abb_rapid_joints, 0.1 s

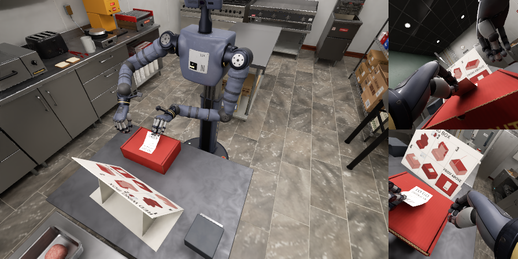R joints 40 52 -50 109 47 -51 40, 560 -183 137, 8 26 -96, 96 22 14, 3, tips 15 38 124, 21 56 125, 4 56 125, -12 57 122, -28 58 109. L joints 14 2 -66 93 -82 -73 85, 506 -52 134, 86 12 -50, -50 -7 -87, 0, tips 15 -40 123, 20 -51 126, 5 -51 125, -13 -47 121, -28 -49 109. Torso joints 822. Base. Camera 994 477 845, -62 -35 -70, -50 87 0
T_ROB_R: MoveAbsJ [39.5,52.4,-50.2,109.1,46.6,-51.0,40.5], vmax, fine, tool0;
T_ROB_R: g_MoveTo 3.4;
T_ROB_R: Set_thumb [15.2,37.5,124.5];
T_ROB_R: Set_index [21.3,56.3,125.5];
T_ROB_R: Set_middle [3.9,55.6,125.0];
T_ROB_R: Set_ring [-12.1,56.8,121.6];
T_ROB_R: Set_little [-27.6,58.1,108.8];
T_ROB_L: MoveAbsJ [13.9,1.6,-65.5,92.6,-81.9,-73.5,84.9], vmax, fine, tool0;
T_ROB_L: g_MoveTo 0.0;
T_ROB_L: Set_thumb [15.4,-40.3,123.3];
T_ROB_L: Set_index [20.3,-50.6,125.6];
T_ROB_L: Set_middle [4.6,-51.1,124.7];
T_ROB_L: Set_ring [-12.9,-47.2,121.3];
T_ROB_L: Set_little [-27.6,-49.1,109.1];
Set_torso [822.4];
Set_base [0.0,0.0,0.0];

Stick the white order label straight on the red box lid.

T_ROB_R: g_MoveTo 3.8;
T_ROB_R: Set_index [21.3,56.2,125.5];
T_ROB_R: Set_middle [3.8,55.5,125.0];
T_ROB_L: MoveAbsJ [15.3,1.1,-63.9,94.9,-79.8,-72.4,81.2], vmax, fine, tool0;
T_ROB_L: Set_thumb [17.1,-55.2,117.3];
T_ROB_L: Set_index [19.7,-40.4,121.5];
T_ROB_L: Set_middle [4.7,-47.1,123.1];
T_ROB_L: Set_ring [-12.9,-47.1,121.3];
T_ROB_L: Set_little [-27.5,-49.1,109.1];
Set_base [-0.1,0.0,0.0];
